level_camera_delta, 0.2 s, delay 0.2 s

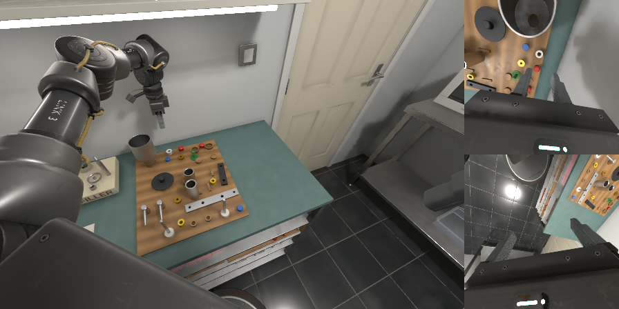R 249 160 54, -11 98 16, -83 -18 54, 110. L -307 461 632, -7 100 -3, -37 0 93, 39. Base. Head 21 46. Camera 649, 0 72 69, 100 0 0

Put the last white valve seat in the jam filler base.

R500500499 L497511496502464498500 B500500500 E499500
